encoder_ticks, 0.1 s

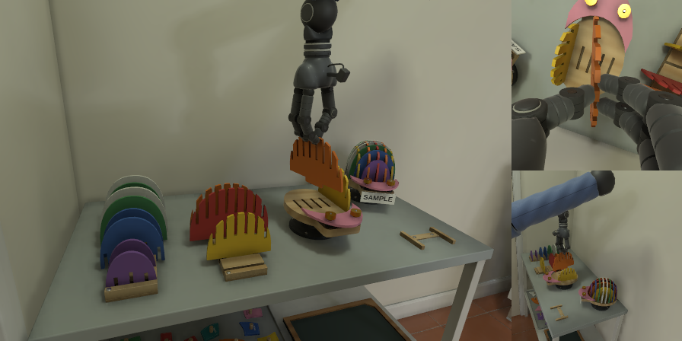R joints 125 37 -125 121 -72 18 92, 647 -223 1066, -2 -10 -100, 24 96 -10, 0, tips 0 -12 176, 15 10 178, -15 11 178. Torso joints 716. Camera 266 432 1216, 62 -72 -32, -75 -66 5
3476,2465,630,3427,1233,2249,3096,0,0,-12,176,15,10,178,-15,11,178,716

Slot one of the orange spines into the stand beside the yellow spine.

3444,2485,613,3426,1219,2225,3212,0,0,9,165,15,-6,170,-15,-6,170,716
